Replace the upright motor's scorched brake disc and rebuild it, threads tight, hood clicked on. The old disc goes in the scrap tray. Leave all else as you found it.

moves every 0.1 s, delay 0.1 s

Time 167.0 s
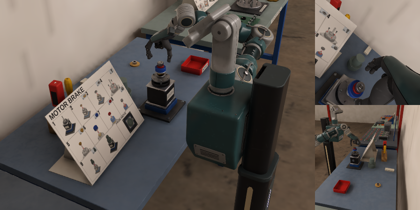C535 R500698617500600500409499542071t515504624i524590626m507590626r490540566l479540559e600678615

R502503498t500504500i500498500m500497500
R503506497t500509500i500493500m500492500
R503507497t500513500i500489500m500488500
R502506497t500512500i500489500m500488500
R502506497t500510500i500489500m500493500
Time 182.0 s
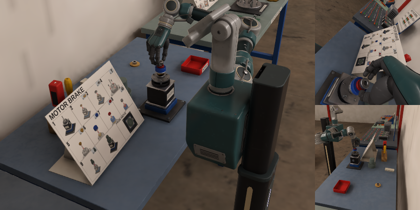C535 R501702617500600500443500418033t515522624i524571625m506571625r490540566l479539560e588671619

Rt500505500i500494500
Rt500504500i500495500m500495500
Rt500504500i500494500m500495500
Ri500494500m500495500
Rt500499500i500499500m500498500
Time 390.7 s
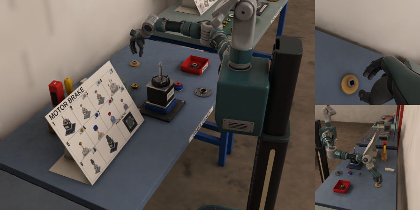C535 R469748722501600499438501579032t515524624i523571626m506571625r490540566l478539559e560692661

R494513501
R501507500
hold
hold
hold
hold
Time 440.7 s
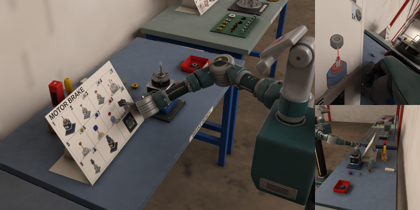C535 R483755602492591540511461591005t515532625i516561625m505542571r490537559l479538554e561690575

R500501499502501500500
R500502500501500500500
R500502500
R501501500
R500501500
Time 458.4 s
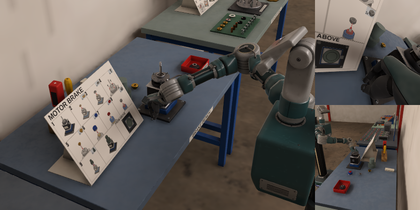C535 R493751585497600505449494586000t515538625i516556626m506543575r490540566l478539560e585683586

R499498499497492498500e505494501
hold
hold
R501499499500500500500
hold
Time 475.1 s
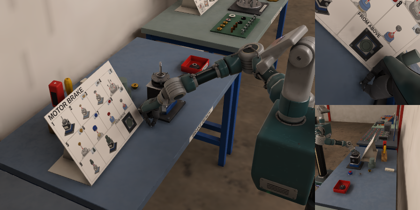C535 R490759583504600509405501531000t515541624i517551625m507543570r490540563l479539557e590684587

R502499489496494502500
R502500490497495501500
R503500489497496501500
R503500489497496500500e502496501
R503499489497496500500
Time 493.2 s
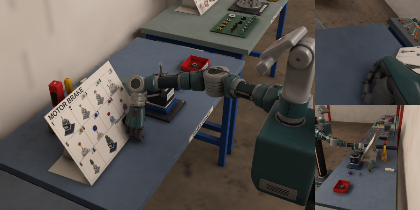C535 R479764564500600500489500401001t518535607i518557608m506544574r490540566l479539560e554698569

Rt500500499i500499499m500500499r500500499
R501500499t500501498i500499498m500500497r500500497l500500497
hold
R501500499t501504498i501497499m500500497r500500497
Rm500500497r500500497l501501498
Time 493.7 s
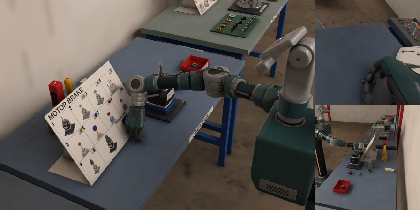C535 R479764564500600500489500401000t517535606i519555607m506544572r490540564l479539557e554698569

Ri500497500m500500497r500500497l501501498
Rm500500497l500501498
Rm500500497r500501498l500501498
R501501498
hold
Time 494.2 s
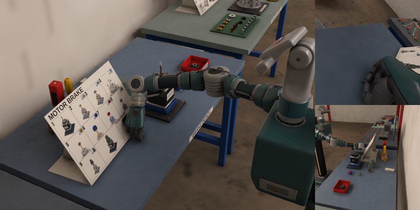C535 R479764564500600500489500401000t518536606i519554608m507544568r490540560l479540554e554698569

hold
R501500499t500502499r499501499
hold
hold
hold
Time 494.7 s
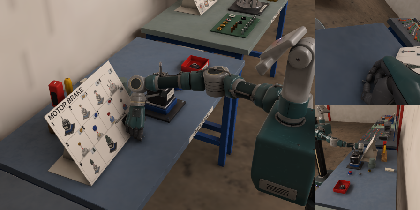C535 R479764564500600500489500401000t518536606i519554608m507544566r490541559l479541554e555698569

hold
R500499498
R500497498
R501495499
R501494499
R501494499
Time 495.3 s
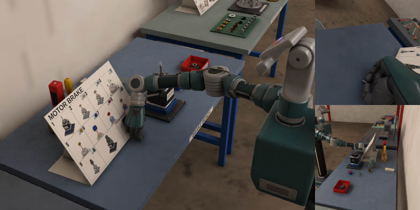C535 R479763564500600500489500401000t518535606i519554608m507544566r490541559l479541554e555698569

R501494498
R501494499t501503499i501497498
R500494499
hold
R501498498
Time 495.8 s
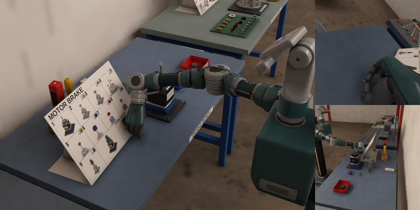C535 R479761564500600500489500401000t518536606i519554608m507544566r490541559l479541554e555697570

hold
hold
R503491498
R505481498501501501500
R508472499503503504500
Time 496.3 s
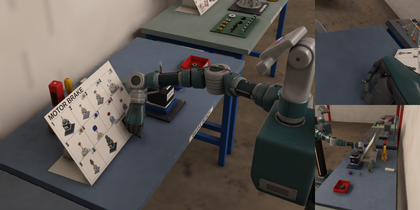C535 R479759564500600500489500401000t518536606i519554608m507544566r490541559l479541554e556696570

R511467499505505506500
R513464501508508508500e536478523
R514465502509509510500e540476522
R514466503509510511500
R514468504510511512500
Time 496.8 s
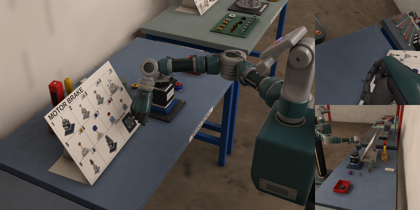C535 R484743565489599512478509403000t518536606i519554608m507544566r490541559l479541554e573686581

R512470505510511512500
R511476505510511512500
R510479506510511512500
R509480506511511512500
R509482506511511512500
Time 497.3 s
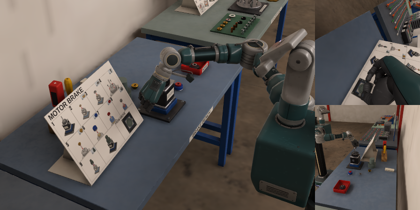C535 R490728570473590534456519412000t518536606i519554608m507544566r490541559l479541554e591679587

R509483506511511512500
R508484507511511512500
R507484508511511512500
R507485508511512512500
R508486509511512512500
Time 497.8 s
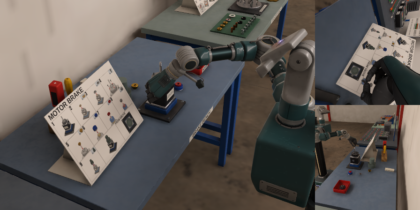C535 R494718575463572559433523430000t518536606i519554608m507544566r490541559l479541554e605677588

R507488511511511512500
R506490513511511512500e512503501
R506492515511511512500e511505501
R506493516512511513500e508507500
R505496519512512512500
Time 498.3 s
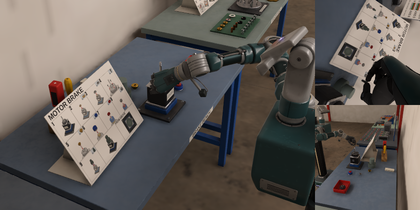C535 R497712582463553577417519447000t518536606i519554608m507544566r490541559l479541554e610678588

R504496520511512512500
R504497521511511512500
R505498522512511512500
R504500525511511512500
R503501527510510511500
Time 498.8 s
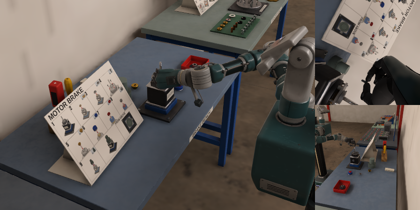C535 R500710594472528592405508469000t518536606i519554608m507544566r490541559l479541554e612684588

R502502527508508508500
R502503525506505506500
R501504520
R501504516502501501500
R500502508
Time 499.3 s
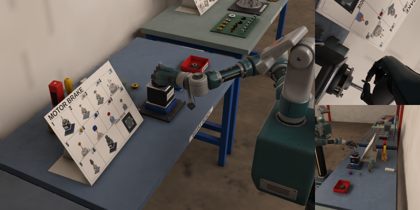C535 R501711608481514597402498481000t518536606i519554608m507544566r490541559l479541554e612688588

hold
hold
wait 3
R500498499
hold
hold
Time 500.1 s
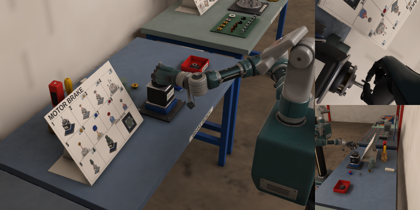C535 R501712611481513597402498481000t518536606i519554608m507544566r490541559l479541554e613688588

hold
R500503497500500501500
R499506495500500502500
R499507494500500502500e497502500
R500506495500500502500e497499500
R500505497e498500500
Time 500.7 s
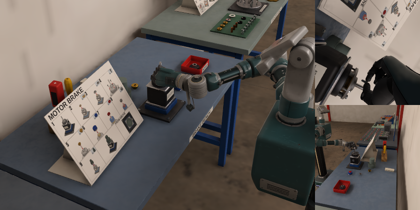C535 R500714609481513597402496481000t518536606i519554608m507544566r490541559l479541554e612689588

R500505498
R500504499
R500504498
hold
hold
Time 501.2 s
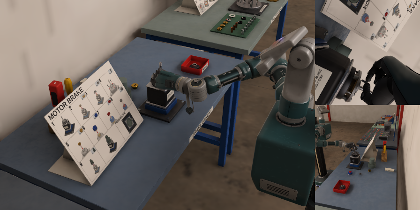C535 R500717609480513597402495481000t518536606i519554608m507544566r490541559l479541554e611690588

hold
R500499499
R500500500
hold
R501501499
R501501499
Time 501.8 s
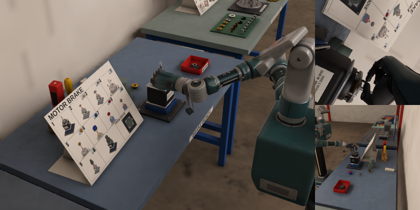C535 R500717609480513597402495481000t518536606i519554608m507544566r490541559l479541554e611690588

hold
R500501499
hold
R500499499
Rt500502500i500496498
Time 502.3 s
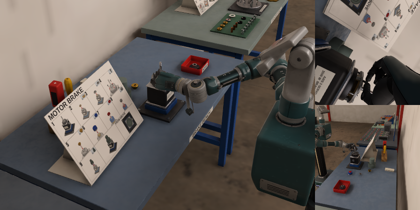C535 R500718609480512597402495481000t518536606i519554608m507544566r490541559l479541554e611690588

hold
R501499498
hold
hold
hold
hold
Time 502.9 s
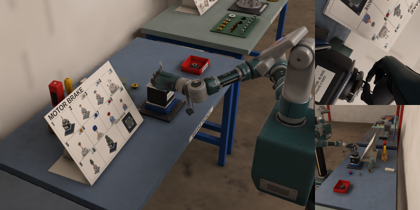C535 R500718609480513597402495481000t518535607i519554608m507544566r490541559l479541554e611690588

R500498498
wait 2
R500499498
R500500498
hold
R500500499
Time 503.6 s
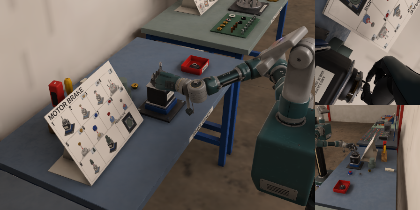C535 R500718609480513597402495481000t518535607i519554608m507544566r490541559l479541554e611690588

R500500499
R500501499
hold
hold
R501500498t501503499
hold
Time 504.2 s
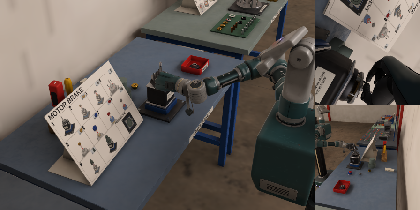C535 R500718609480513597402495481000t518535607i519554608m507544566r490541559l479541554e610690588

R500500499
R500500499
hold
hold
hold
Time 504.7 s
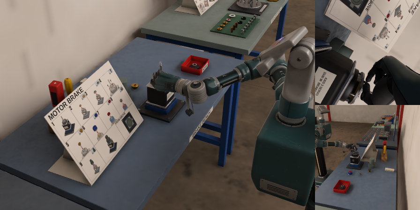C535 R500718609480513597402495481000t518535607i519554608m507544566r490541559l479541554e610690588

hold
hold
R500500499
R500501499
hold
R501500498
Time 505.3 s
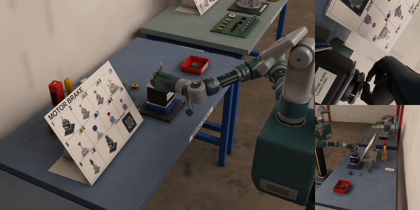C535 R500719609480513597402495481000t518535607i519554608m507544566r490541559l479541554e610690588

R501500498
hold
R500499499
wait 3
R501499499
hold
Rt500502499i500498498
Rt500501500i500499500
Rt500499500i500501500
Rt500498500i500501500
Rt500497500i500502500
Rt500497500i499503500
Rt500495500i499507500m500500501r500500501l500500501
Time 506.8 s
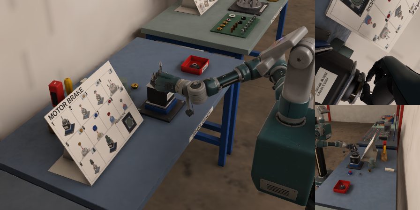C535 R500719609481513597402495481001t518533607i519555608m507544566r490541559l479541554e611691588

Rt500498500m500500502r500499503l500498503
Rr500498503
Ri500502500m500500506r500498503l501499504
Rt499501500r500500502l501499502
Rm500500505r500500502l501500502
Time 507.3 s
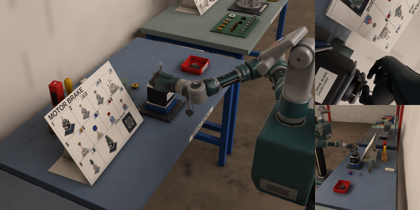C535 R500719609481513597402495481007t518530607i518562608m507544569r490539562l478539557e611691588

Rr500500502l500500502
Rr500500502
R500499498
R501498496r500501501
R502496493
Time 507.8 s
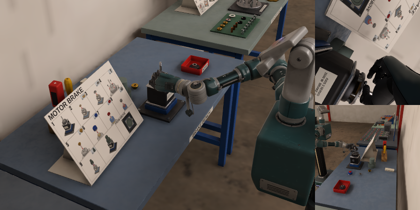C535 R500719609480513597402495481007t517531607i518563608m507544574r490540566l478539560e610691588

R503493489
R503490486
R503488484
R503488486
R502492490
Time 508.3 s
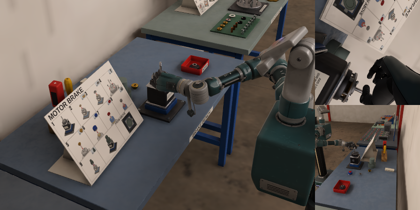C535 R501715603480513597402495481007t517531607i518563608m507544574r490540566l478539560e610690588

hold
hold
hold
Rt500494500i499505500
R500499499t499489500i498511500
Rt498485502i498515501
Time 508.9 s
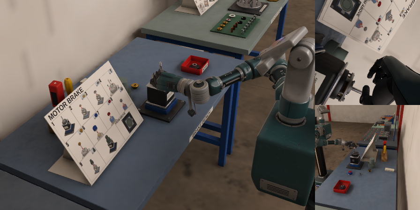C535 R502713602480513597402495481011t517528607i517566608m507544574r490540566l478539560e610689588

Rt497485507i498515507
Rt498490506
hold
Rt499498502
Rt500499501
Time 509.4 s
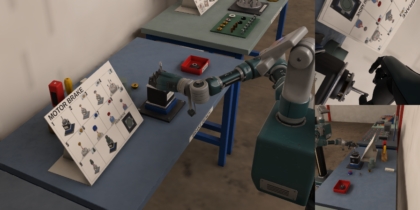C535 R501713602480513597402495481037t514511613i515583615m507544574r490540566l478539560e610689588

R501494498
R500484498t501500500
R495475494497501501500
R487471487491503501500
R479474481486504501500
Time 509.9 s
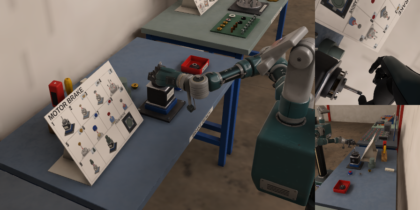C535 R500707600481516597402494482038t515511614i515583615m507544574r490540566l478539560e610688588

R474481477483505501500
R473488476482505501500
R473489476482505501500
R474489477482505501500
R474489476483505502500e464487490
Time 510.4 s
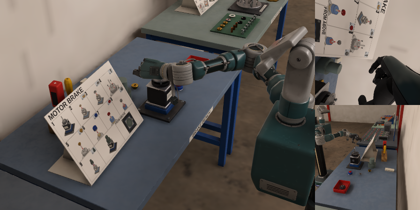C535 R486699589490545589401489494038t515511614i515583615m507544574r490540566l478539560e590684587

R474490477483505502500
R473489477482505501500
R474490478482505501500
R474490477482505502500
R474490478482505502500
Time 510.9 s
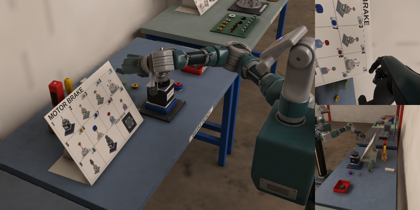C535 R472696577496571571401487508038t515511614i515583615m507544574r490540566l478539560e572679581

R473490478482505501500
R474490478483505501500
R474490478483505502500e473492480
R474490478483505502500
R474490478482505502500
